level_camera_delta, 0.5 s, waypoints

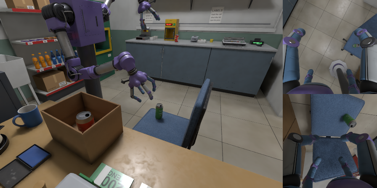R 33 445 798, 46 89 7, 79 -44 44, 100, tips 0 -60 179, 60 0 179, 0 59 179, -60 0 178. L 84 21 1469, 43 90 1, 65 -30 -70, 195, tips 0 110 179, 110 0 179, 0 -110 179, -110 0 179. Camera 1283, 0 48 88, 100 1 0

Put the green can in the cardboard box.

R580620642499440481501t500500500i500500500m500500500r500500500 L500500500500500500500
